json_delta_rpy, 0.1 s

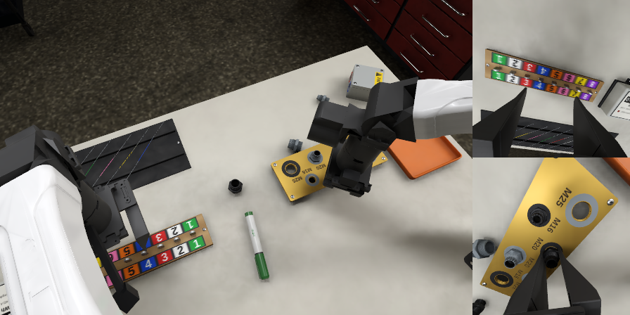R 374 -121 35, 0 0 -100, -79 -61 0, 23. L 415 351 115, 1 5 -100, 5 100 5, 75. Camera 241 217 612, 42 -23 -88, -52 -85 -3

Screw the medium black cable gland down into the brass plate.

{"right": {"position": {"x": -0.4, "y": -0.1, "z": 0.0}, "rotation": {"roll": 0.0, "pitch": -0.1, "yaw": -12.1}, "grip": 0.17}}
